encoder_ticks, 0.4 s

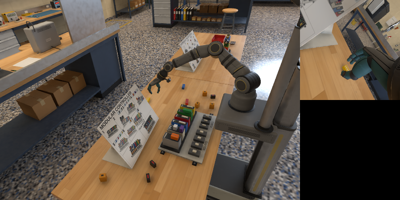R joints 34 56 44 78 -23 26 -24, 632 22 121, 0 3 -100, 88 47 1, 34, tips 13 16 104, 17 62 105, 3 63 106. Torso joints 583. Base. Camera 123 1027 889, 39 -70 -60, -90 -43 -7
2432,2684,2553,2941,1782,2346,1779,34,13,16,104,17,62,105,3,63,106,583,0,0,2048

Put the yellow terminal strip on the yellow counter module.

2216,2833,2338,2625,1768,2364,2020,34,13,15,104,17,63,105,4,62,105,583,0,0,2048
